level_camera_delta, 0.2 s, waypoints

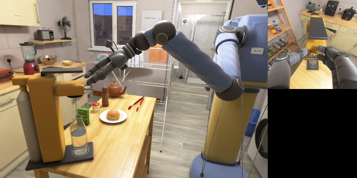R -169 190 633, -79 58 -20, -24 2 97, 31, tips 0 -27 176, 15 26 178, -15 26 178. Camera 572, 1 34 94, 100 -3 0

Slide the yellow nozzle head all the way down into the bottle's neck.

R500520499500500500501t500500500i500499500m500499500
